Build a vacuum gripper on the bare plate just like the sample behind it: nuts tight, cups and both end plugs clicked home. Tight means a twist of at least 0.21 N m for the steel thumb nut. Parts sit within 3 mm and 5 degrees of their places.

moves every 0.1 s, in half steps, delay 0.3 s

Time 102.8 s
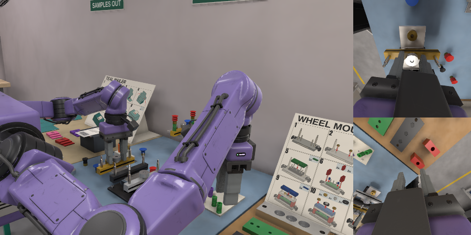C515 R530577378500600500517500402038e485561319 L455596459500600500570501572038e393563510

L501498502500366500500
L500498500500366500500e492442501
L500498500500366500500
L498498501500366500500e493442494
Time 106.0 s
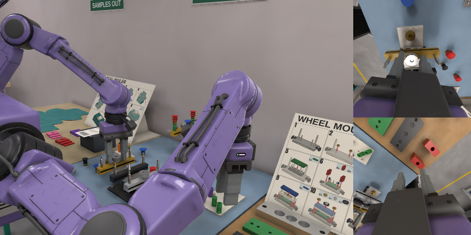C515 R530577378500600500517500402038e485561319 L455595459500600500585501553038e384497468

hold
hold
L500500500500524500500e501504519
L498500501500568500500
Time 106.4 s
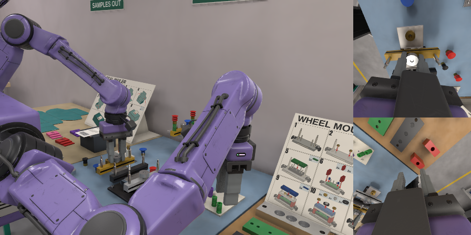C515 R530577378500600500517500402038e485561319 L455595459500600500585501552027e384497469

L498500501500608500500e503520566
L500500500500630500500
L500500500500634500500
L500500500497634499500e504538574
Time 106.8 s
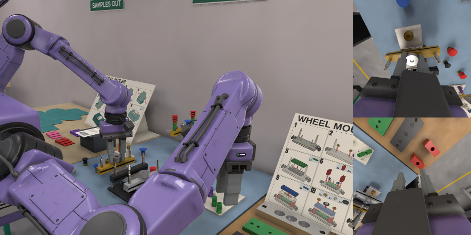C515 R530577378500600500517500402038e485561319 L455595459500600500595500530027e385498474

L500500500498634501500
L500500500498634501500e505548571
L500500500498634501500
L500500500498634501500e506554562
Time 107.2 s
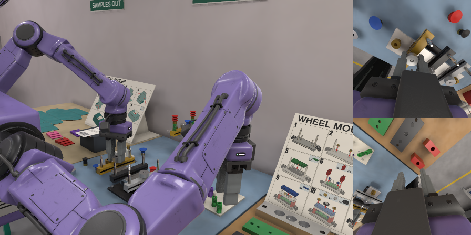C515 R530577378500600500517500402038e485561319 L455596459500600500586500450027e385504487

L500500500498634501500
L500500500498634501500e507560551
L502500499498634501500
L502500499498634501500e508562542
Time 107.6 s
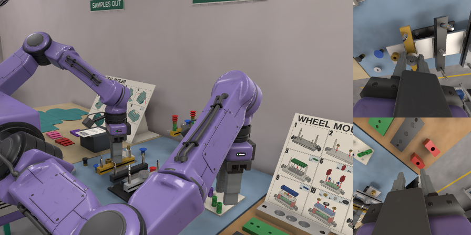C515 R530577378500600500517500402038e485560319 L455596459500600500520500402027e386513498

L501500497498634501500
L501500497498634501500e509562533
L501500497498634501500
L501500497498634501500e509566527
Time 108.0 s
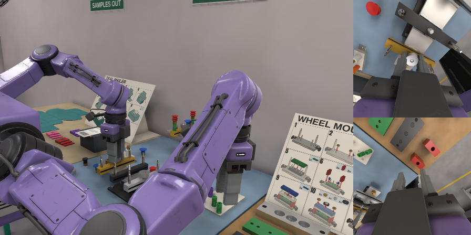C515 R530577378500600500517500402038e485561319 L455596459500600500441500419027e387524505

L499500498498634501500
L499500498498634501500e509564518
L499500498498634501500
L499500498498634501500e512562508
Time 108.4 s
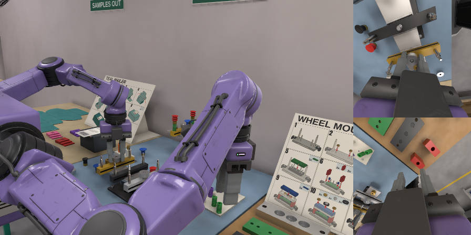C515 R530577378500600500517500402038e485560319 L455596459500600501400500490027e389535510

L499500498498634501500
L499500498498634501500e512562502
L499500498498634501500e511564500
L499500498498634501500
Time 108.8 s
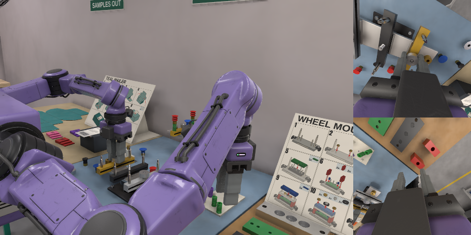C515 R530577378500600500517500402038e485560319 L455596459500600500426500567027e390545512

L499500498500634500500e510562494
L499500498500634500500
L499500498498634501500e510564487
L497500499498634501500
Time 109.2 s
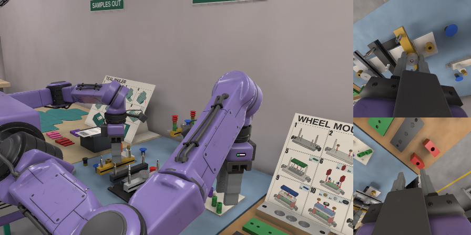C515 R530577378500600500517500402038e485560319 L455596459500600500500500600027e392556512

L500500500500608500500
L500500500500564500500
hold
L500500500500506500500
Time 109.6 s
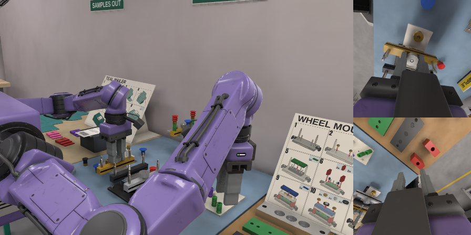C515 R530577378500600500517500402038e485560319 L455596459500600500574500567027e393566510

hold
hold
L500500500500500500511
hold
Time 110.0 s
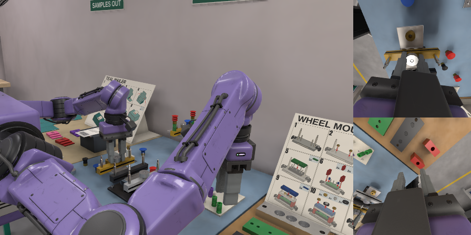C515 R530577378500600500517500402038e485560319 L455596459500600500585500553027e394567509

hold
hold
L498500501500474500500
L498500501500430500500e495478509
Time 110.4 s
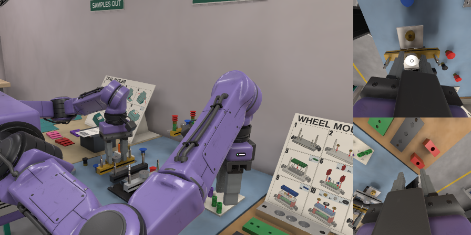C515 R530577378500600500517500402038e485560319 L455596459500600500585500552038e394567509

L498498501500390500500
L500500500500372500500
L500498500500368500500e491442510
L500500500500366500500
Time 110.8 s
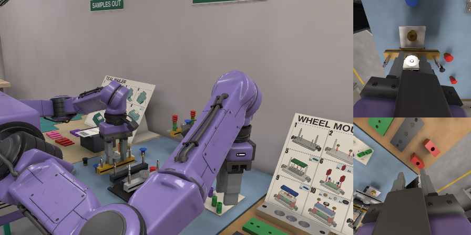C515 R530577378500600500517500402038e485561319 L455596459500600500570500572038e393563510

L500498500500366500500e490448506
L500498500500366500500
L500498500500366500500e491444499
L500500500500366500500
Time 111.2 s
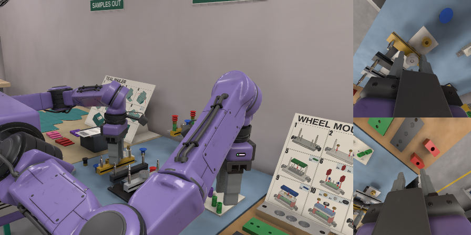C515 R530577378500600500517500402038e485561319 L455596459499600500494500600038e392552512

L500500500500366500500e493442492
L498498501500366500500
L498498501500366500500e491444488
L500498500500366500500
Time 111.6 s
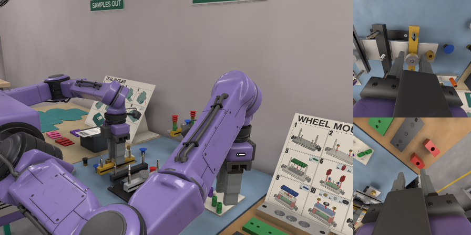C515 R530577378500600500517500402038e485561319 L455596459500600500422500562038e390542511

L500500500500366500500e493444481
L500500500500366500500
L498500501500368500500e491442473
L500498500500368500500e492444469
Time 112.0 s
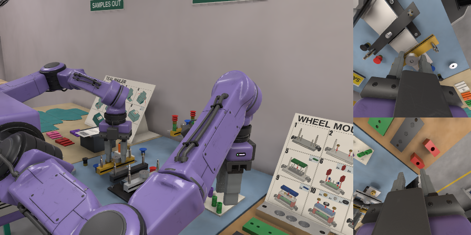C515 R530577378500600500517500402038e485560319 L455596459500600500401500484038e388531509

L500498500500366500500
L500498500500366500500e493444462
L500500500500366500500
L498500501500366500500e493448455
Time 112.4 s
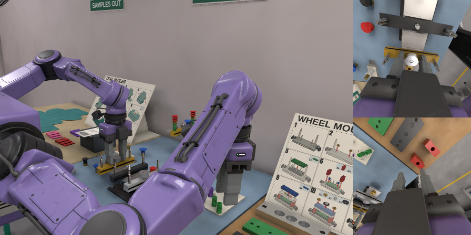C515 R530577378500600500517500402038e485561319 L455596459500600500446500416038e387520503

L498500501500366500500
L500498500500366500500e494452447
L500498500500366500500
L500500500500366500500e495458439
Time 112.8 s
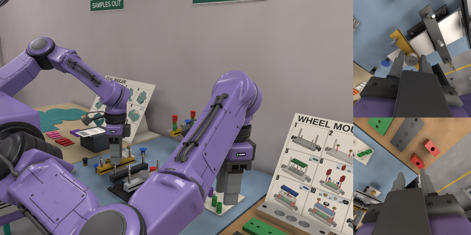C515 R530577378500600500517500402038e485561319 L455596459500600500526500404038e386510495

L500500500500368500500
L500500500500368500500
L501498502500366500500e496470431
L500498500500366500500
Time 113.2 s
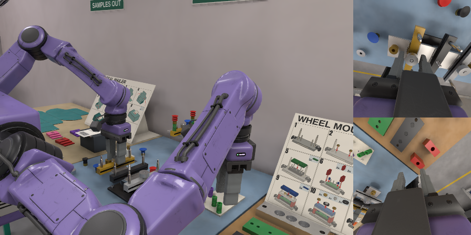C515 R530577378500600500517500402038e485560319 L455596459500600500589500455038e385502483

L498500501500392500500
L500500500500436500500
hold
hold
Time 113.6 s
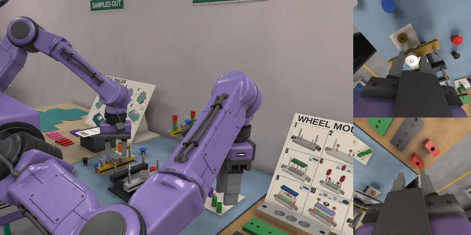C515 R530577378500600500517500402038e485561319 L455596459500600500593500536038e385497471

hold
hold
L498500501500500500462
hold
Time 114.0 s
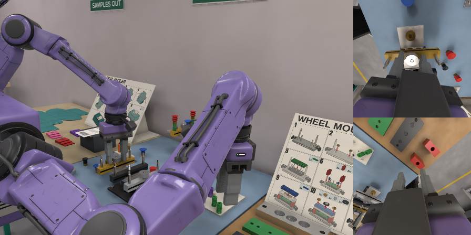C515 R530577378500600500517500402038e485561319 L455596459500600500585501552038e385497469

hold
hold
L498500501500526500500
L498500501500570500500e500512543
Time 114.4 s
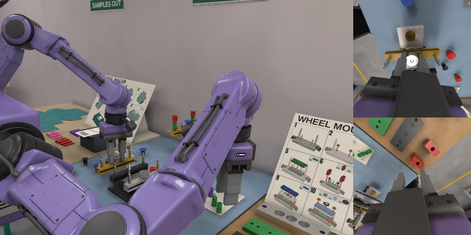C515 R530577378500600500517500402038e485561319 L455596459499600500585501552027e385497469

L498500501500610500500
L498500501500628500500e503528577
L500500500499634498500
L500500500497634499500
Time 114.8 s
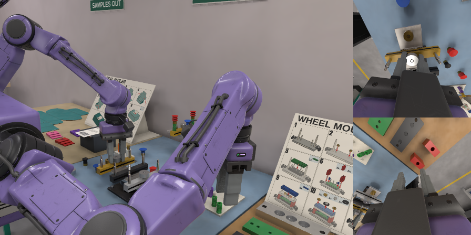C515 R530577378500600500517500402038e485561319 L455596459499600500595501530027e385499475

L500500500498634501500e504542569
L500500500498634501500
L500500500498634501500e505552567
L500500500498634501500
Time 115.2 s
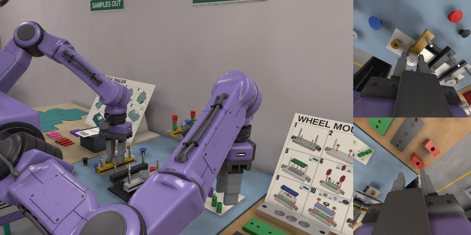C515 R530577378500600500517500402038e485561319 L455596459500600500586500449027e385505487

L500500500498634501500e507556555
L502500499498634501500
L502500499498634501500e508560546
L502500499498632501500
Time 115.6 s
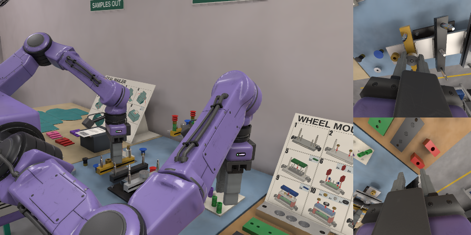C515 R530577378500600500517500402038e485561319 L455596459500600500520500402027e386514498

L501500497498632501500e509564538
L501500497498634501500
L501500497498634501500e507562529
L501500497498634501500
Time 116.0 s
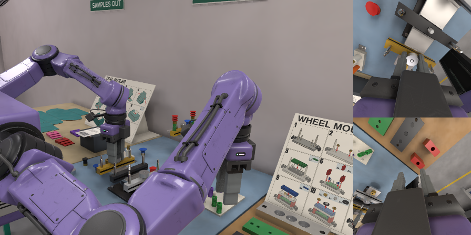C515 R530577378500600500517500402038e485561319 L455596459500600501441500419027e387524505

L501500497498634501500e509564522
L499500498498634501500
L499500498498634501500e512566513
L499500498498634501500
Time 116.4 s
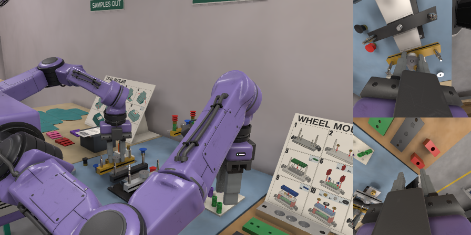C515 R530577378500600500517500402038e485560319 L455596459500600501401500490027e389534510

L499500498498634501500e509564507
L499500498498634501500
L499500498498634501500e511566500
L499500498498634501500
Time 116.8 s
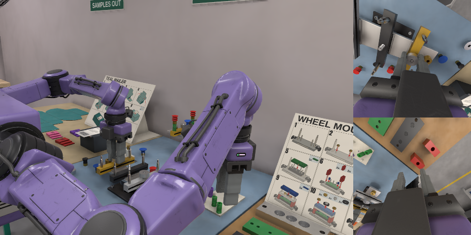C515 R530577378500600500517500402038e485561319 L455596459500600500426500567027e390545512

L499500498498634501500e510562494
L497500499500634500500
L497500499500634500500e510562487
L497500499500634500500
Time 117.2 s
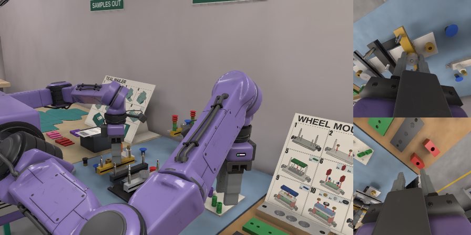C515 R530577378500600500517500402038e485560319 L455596459500600500500500600027e392556512

L498500501500610500500
L498500501498566501500
hold
hold
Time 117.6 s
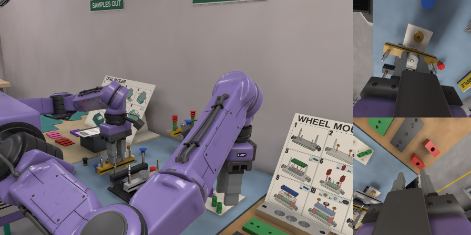C515 R531577378500600500517500402038e485560319 L455596459500600500567500575027e393564510

hold
L500500500500500500511
hold
hold
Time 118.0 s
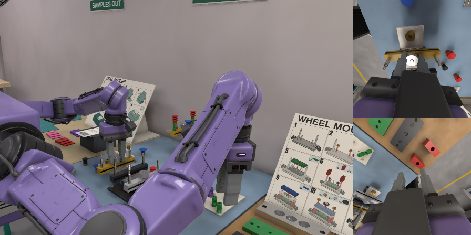C515 R530577378500600500517500402038e485560319 L455596459500600500585500552027e393567509

hold
L498498501498492501500
L498498501498452501500e498484505
L498500501500408500500
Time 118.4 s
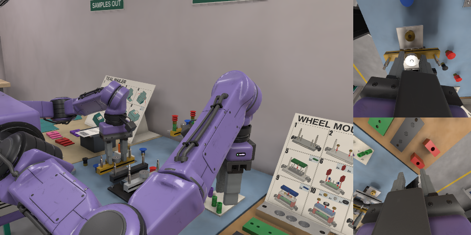C515 R530577378500600500517500402038e485560319 L455596459500600500585500552038e394567509

L500500500500378500500e496448510
L500500500500368500500e495444509
L500498500500366500500
L500498500500366500500e493444505
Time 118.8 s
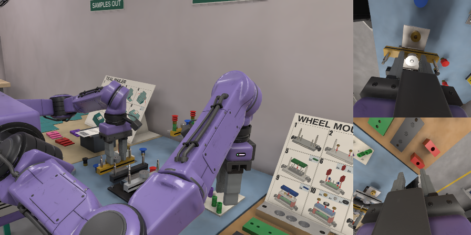C515 R530577378500600500517500402038e485561319 L455596459500600500554500584038e393562511

L500498500500366500500
L500500500500366500500e490444502
L500500500500366500500
L498500501500366500500e491442495
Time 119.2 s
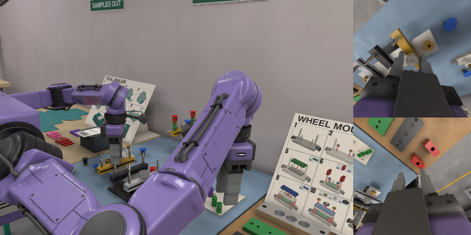C515 R530577378500600500517500402038e485561319 L455596459500600500474500596038e391552512

L498498501500366500500
L498498501500366500500e493442488
L500498500500366500500
L500500500500366500500e493446483
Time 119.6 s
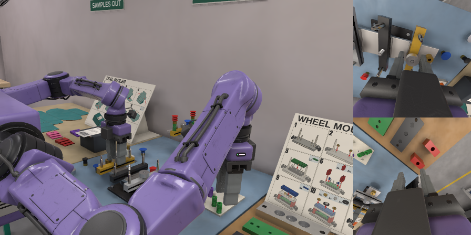C515 R530577378500600500517500402038e485560319 L455596459500600500411500545038e390541511

L500500500500368500500
L500500500500368500500e493446477
L500498500500366500500
L500498500500366500500e492444469
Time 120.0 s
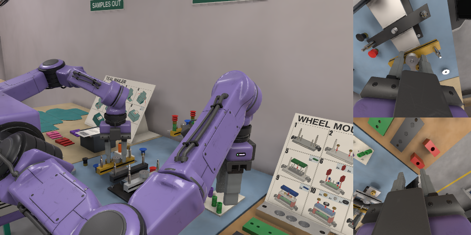C515 R530577378500600500517500402038e485560319 L455596459500600500407500464038e388530508

L500498500500366500500
L498500501500366500500e493448462
L500498500500366500500
L498500501500366500500
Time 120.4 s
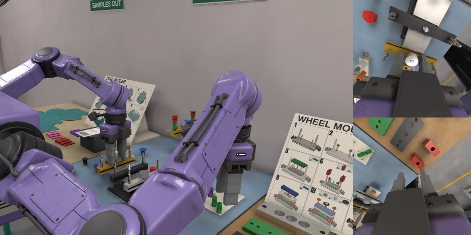C515 R530577378500600500517500402038e485560319 L455596459500600500464500407038e387519502

L500498500500366500500e492448447
L500500500500366500500
L500498500500368500500e495458444
L500500500500368500500
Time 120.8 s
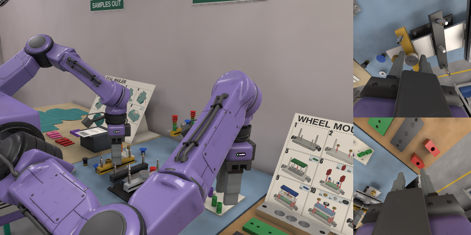C515 R530577378500600500517500402038e485560319 L455596459500600500536500407038e386512496

L500498500500366500500e494462436
L500500500500366500500
L500498500500366500500
L501500502500374500500e497476432
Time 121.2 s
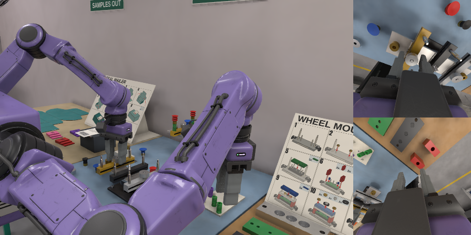C515 R530577378500600500517500402038e485560319 L455596459499600500597501474038e385502482

L501498502502412499500
hold
L498500501
hold
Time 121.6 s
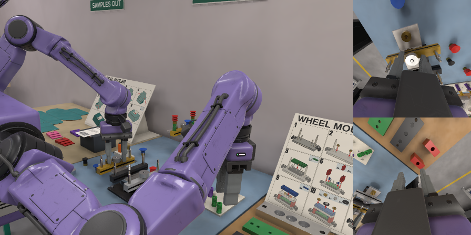C515 R530577378500600500517500402038e485560319 L455596459499600500588501548038e385497470

hold
L500500500500500500462
hold
L500500500
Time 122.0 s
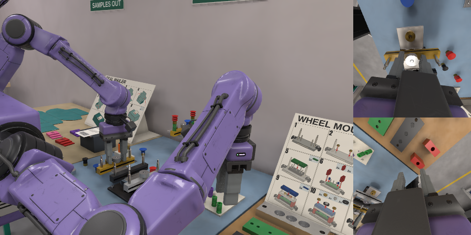C515 R530577378500600500517500402038e485560319 L455596459500600500585500552038e385497469

hold
L500500500500508500500
L500500500500548500500
L500500500498592501500e501516556
L500500500498622501500
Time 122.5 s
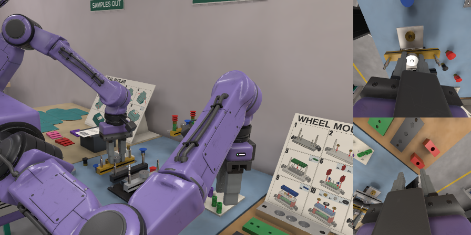C515 R530577378500600500517500402038e485560319 L455596459500600500585500552027e385497469

L500500500498632501500e501532579
L500500500498632501500
L500500500498632501500e504542576
L500500500498632501500
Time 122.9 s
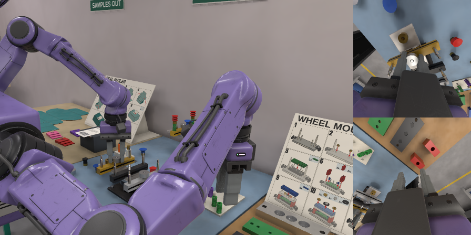C515 R530577378500600500517500402038e485561319 L455596459500600501600500499027e385500479

L500500500498634501500e506550569
L500500500498634501500
L500500500498634501500e508558557
L500500500498634501500
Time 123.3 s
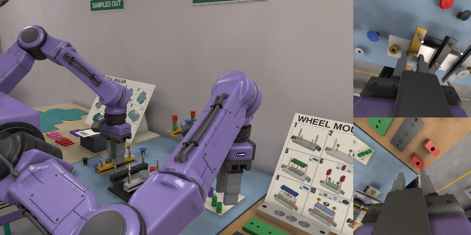C515 R530577378500600500517500402038e485560319 L455596459500600501567500426027e386508492

L499500498498632501500e509560548
L499500498498632501500
L499500498498634501500e511564539
L499500498498634501500
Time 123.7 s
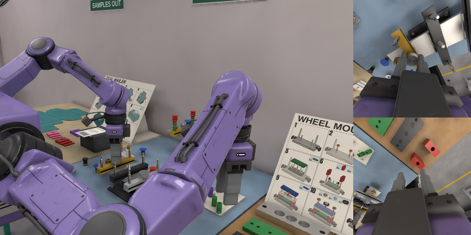C515 R530577378500600500517500402038e485561319 L455596459500600500490500401027e386517501

L499500498498634501500e509562529
L499500498498632501500e510562524
L499500498500634500500
L499500498500634500500e509562518
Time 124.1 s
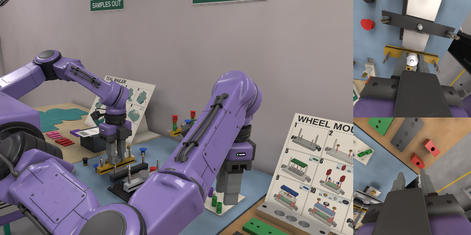C515 R530577378500600500517500402038e485561319 L455596459500600500419500441027e388528508

L499500498500634500500
L499500498500634500500e511562511
L499500498500634500500
L499500498500634500500e510562504
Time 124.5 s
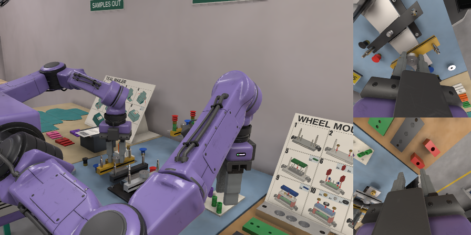C515 R530577378500600500517500402038e485561319 L455596459500600500402500520027e389539511

L499500498500634500500
L499500498500634500500e512566497
L499500498500632500500
L499500498498632501500e512560491
